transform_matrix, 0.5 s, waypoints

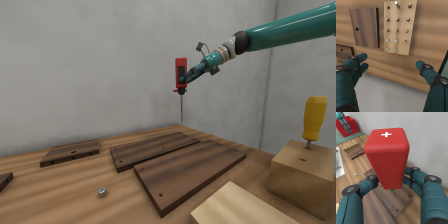R 512 -353 258, 55 65 -53, 76 -65 -1, 35, tips 0 -27 145, 12 25 146, -12 25 146. L 579 339 129, 1 -33 -94, 0 94 -33, 101, tips 0 59 145, 12 -58 147, -12 -58 147. Base. Camera 173 -53 197, 82 -56 -14, -57 -83 0
right matrix: 0.351 0.758 0.550 0.512 0.397 -0.652 0.646 -0.353 0.848 -0.009 -0.530 0.258; gripper: 0.035; thumb: 0.000 -0.027 0.145; index: 0.012 0.025 0.146; middle: -0.012 0.025 0.146
left matrix: -1.000 -0.004 0.008 0.579 -0.007 0.944 -0.329 0.339 -0.006 -0.329 -0.944 0.129; gripper: 0.101; thumb: 0.000 0.059 0.145; index: 0.012 -0.058 0.147; middle: -0.012 -0.058 0.147
base: 0.000 0.000 0.000

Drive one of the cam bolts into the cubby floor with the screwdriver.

right matrix: 0.387 0.673 0.630 0.524 0.347 -0.740 0.577 -0.412 0.855 -0.004 -0.519 0.228; gripper: 0.020; thumb: 0.000 0.009 0.129; index: 0.012 -0.005 0.133; middle: -0.012 -0.005 0.133
left gripper: 0.100; thumb: 0.000 0.059 0.146; index: 0.012 -0.058 0.146; middle: -0.012 -0.058 0.146
